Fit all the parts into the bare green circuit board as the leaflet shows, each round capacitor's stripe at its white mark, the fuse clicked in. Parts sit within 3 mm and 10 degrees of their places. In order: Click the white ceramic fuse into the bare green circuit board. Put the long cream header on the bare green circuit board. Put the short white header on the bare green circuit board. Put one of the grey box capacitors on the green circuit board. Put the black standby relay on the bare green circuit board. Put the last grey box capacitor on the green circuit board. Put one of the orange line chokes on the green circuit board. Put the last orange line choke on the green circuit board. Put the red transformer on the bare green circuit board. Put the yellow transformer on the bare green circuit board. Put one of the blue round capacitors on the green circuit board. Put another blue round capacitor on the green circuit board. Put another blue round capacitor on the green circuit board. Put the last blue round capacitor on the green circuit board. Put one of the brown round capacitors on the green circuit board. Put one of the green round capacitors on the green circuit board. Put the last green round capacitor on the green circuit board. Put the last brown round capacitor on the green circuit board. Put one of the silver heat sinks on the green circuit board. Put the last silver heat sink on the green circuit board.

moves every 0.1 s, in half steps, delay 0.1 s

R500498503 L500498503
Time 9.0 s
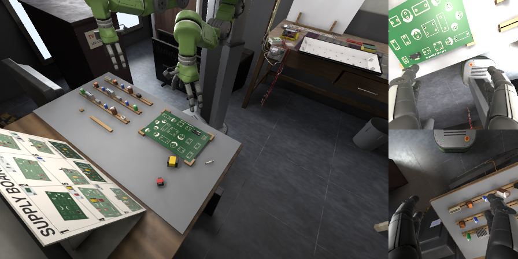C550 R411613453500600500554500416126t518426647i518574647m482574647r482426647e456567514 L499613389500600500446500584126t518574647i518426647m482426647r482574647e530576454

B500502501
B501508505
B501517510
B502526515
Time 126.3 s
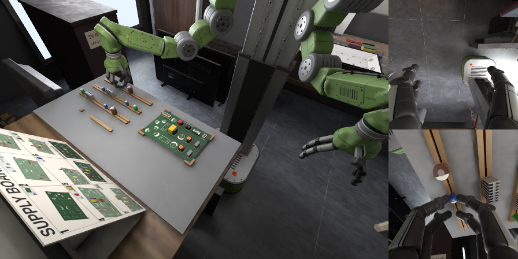C550 R418632431489599513424500435010t519488647i518514647m482512646r482490647e496589446 L610613316500600500418500557126t518574647i518426647m482426647r482574647e613576388

Rm500495500r500504500
Rm500495500
Rt500503499i500495498m500495498r500505498
Rt500512495i500483493m500483491r500517491
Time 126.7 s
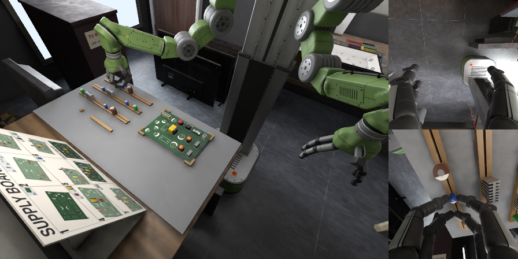C550 R418632431489599513424500435012t519486646i518514646m482508647r482494647e496589446 L609613315500600500418500557126t518574647i518426647m482426647r482574647e613576388

Rt500520491i500472486m500473483r500528482
Rt500521489i500470484m500470481r500531480
R503492500t500521489r500530480
R503480500
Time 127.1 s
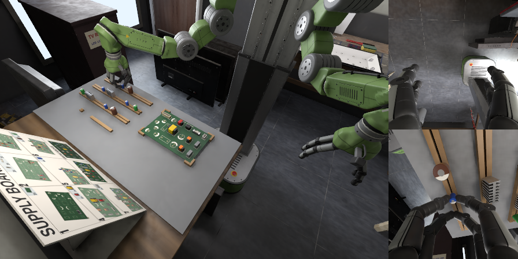C550 R418632431489599513424500435006t519489646i518511645m482506646r482496646e496589446 L610613316500600500418500557126t518574647i518426647m482426647r482574647e613576388

R506464495500496500500
R511452485500490500500
R519456470500478500500
R527466455501468499500
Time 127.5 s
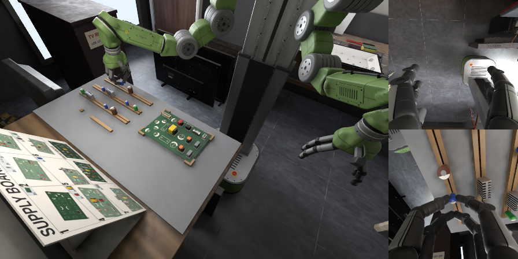C550 R419625429488599512426500432006t519489646i518511645m482506646r482496646e496587445 L609613316500600500418500557126t518574647i518426647m482426647r482574647e613576388

R539480436501456499500
R550492418500446500500
R560500408500436500500
R570500405500432500500
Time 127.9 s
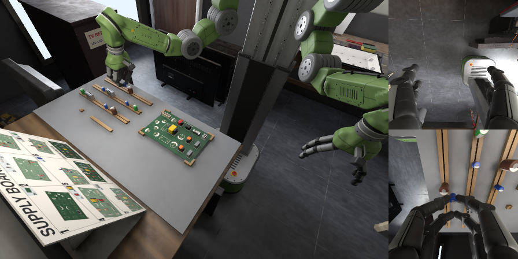C550 R426620416485598509451500413006t519489646i518511645m482506646r482496646e501586442 L609613316500600500418500557126t518574647i518426647m482426647r482574647e613576388

R577498407499430499500
R586500410499430499500
R594500413499430499500
R598500418499430499500
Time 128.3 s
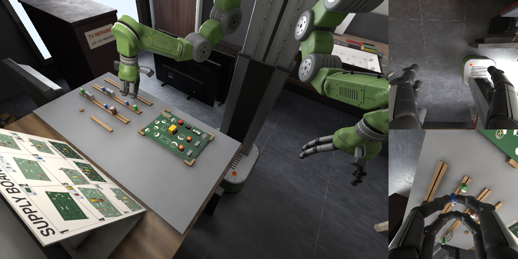C550 R442620395482598501500500400006t519489646i518511645m482506646r482496646e510588439 L610613315500600500418500557126t518574647i518426647m482426647r482574647e613576388

R598498426499434499500
R594500434499440499500
R579506448499450499500
R562514461499462499500
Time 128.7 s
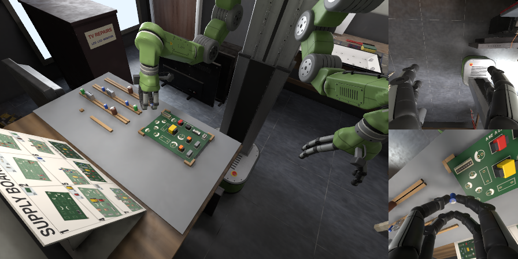C550 R463620379484598492547501412006t519489646i518511645m482506646r482496646e518589439 L610613315500600500418500557126t518574647i518426647m482426647r482574647e613576388

R541524474499476499500e513506502
R525530486499484499500e510506505
R512530495
R504522502
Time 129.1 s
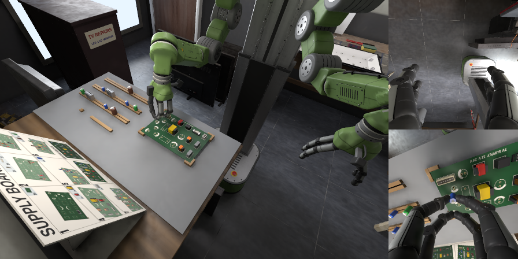C550 R473625372486598489564501423006t519489646i518511645m482506646r482496646e521590440 L610613315500600500418500557126t518574647i518426647m482426647r482574647e613576388

R501510501
hold
hold
R500500503
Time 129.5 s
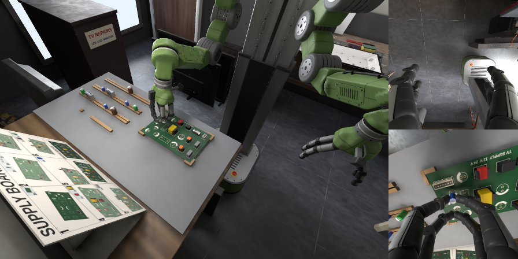C550 R473628372487598489565500424006t519489646i518511645m482506646r482496646e522591440 L610613315500600500418500557126t518574647i518426647m482426647r482574647e613576388

R500500503
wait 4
R500498503
hold
hold
hold
R500502503
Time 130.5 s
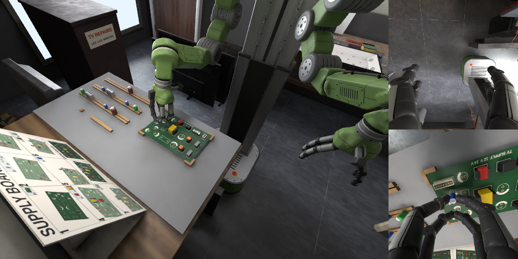C550 R473628372487598489565500424006t519489646i518511645m482506646r482496646e522591440 L610613315500600500418500557126t518574647i518426647m482426647r482574647e613576388

R500504503
R500504503
R501506501
R501508501
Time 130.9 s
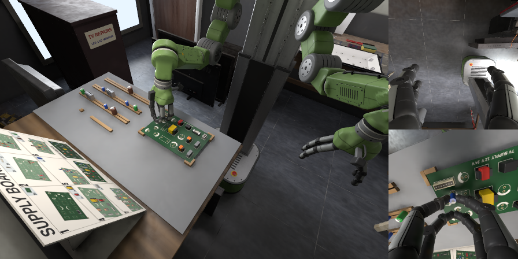C550 R473629372487598489565500424006t519489646i518511645m482506646r482496646e522592441 L610613315500600500418500557126t518574647i518426647m482426647r482574647e613576388

R501508501
R500506503
R500504503
hold
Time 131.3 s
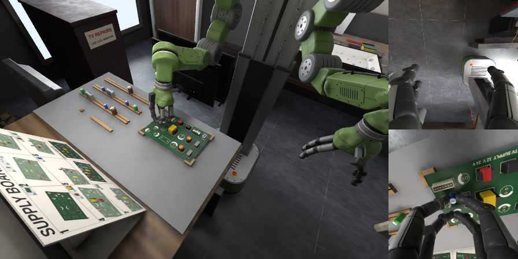C550 R473631372487598489565500424006t519489646i518511645m482506646r482496646e522592441 L610613315500600500418500557126t518574647i518426647m482426647r482574647e613576388

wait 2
R501498501t500511495i500485493m500484492r500516491
Rt500499500i500499500m500499500r500501500
Ri500501500m500501500r500499500
R500498503t500499500i500501500m500501500r500499500
Rt500499499i500502499m500501499r500499499
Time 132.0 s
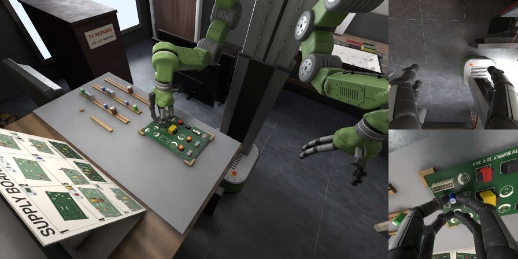C550 R473631372487598489565500424010t519487646i518513646m482508646r482494647e522592441 L610613315500600500418500557126t518574647i518426647m482426647r482574647e613576388

Rt500498499i500502499m500502499r500498499
R501490501t500494500i500505500m500508500r500491500
R499482501t500496501i500504501r500491501
R493468504t500495501i500505501m500509501r500489501
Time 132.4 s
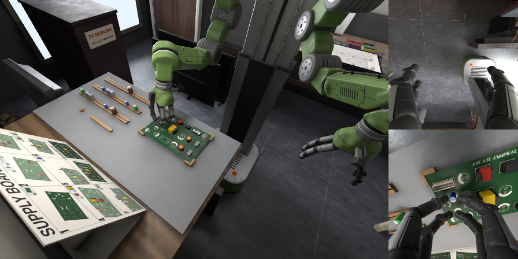C550 R473630372486598489565500424018t518483646i518516645m482512646r482489646e522592441 L610613315500600500418500557126t518574647i518426647m482426647r482574647e613576388

R483458508500502500500t500499501i500502501
R465462512500504500500
R445476517500506500500
R421488523501510499500
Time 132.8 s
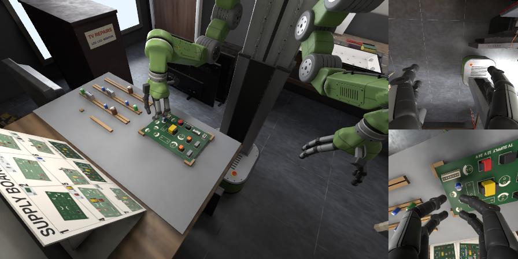C550 R468623374486598489563500423023t519481647i518519646m482519647r482481647e520589439 L610613315500600500418500557126t518574647i518426647m482426647r482574647e613576388

R404494527500512500500
R391498531500512500500
R383500535500514500500
R379498536500514503500
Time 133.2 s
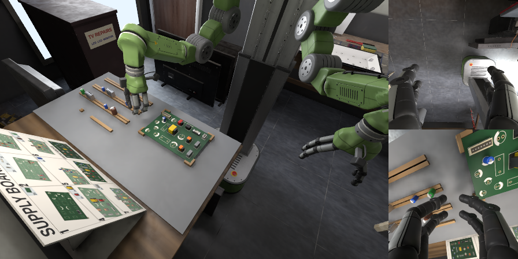C550 R446622379487599490557499418022t519481647i518519647m482519647r482481647e510586435 L610613315500600500418500557126t518574647i518426647m482426647r482574647e613576388

R381498535500514503500
R388498534500514503500
R396498531500512503500
R415498525500510503500
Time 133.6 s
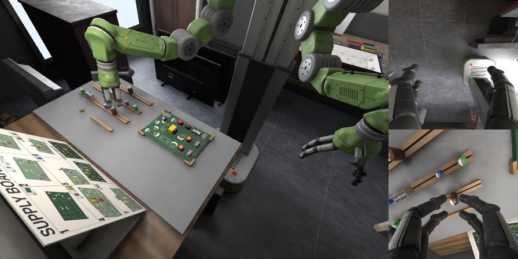C550 R421622386486599492548500412022t519481647i518519647m482519647r482481647e495582432 L610613315500600500418500557126t518574647i518426647m482426647r482574647e613576388

R437500519500508503500
R458506513500506503500
R477512507
R491514505499502501500
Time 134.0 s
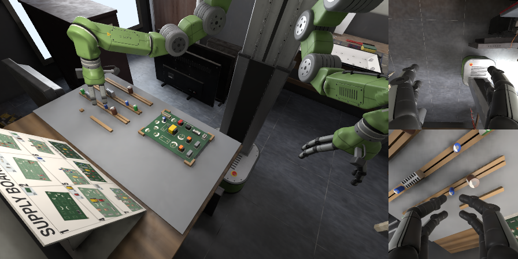C550 R409623390485599493543500410022t519481647i518519647m482519647r482481647e485577431 L609613316500600500418500557126t518574647i518426647m482426647r482574647e613576388

R499514501
R503510500
hold
hold
